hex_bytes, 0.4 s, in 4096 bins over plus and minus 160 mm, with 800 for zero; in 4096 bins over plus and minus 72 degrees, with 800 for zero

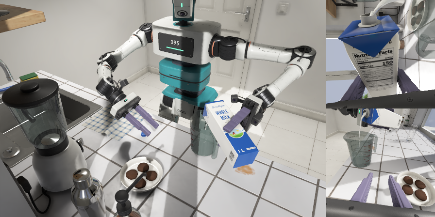R -59 595 712, 73 49 -48, -55 0 -84, 45. L 184 488 541, -69 8 -72, -5 99 15, 67. Camera 693, -1 57 82, 100 2 0

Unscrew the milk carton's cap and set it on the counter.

800800800800800800A5D8007E27F7849801870863
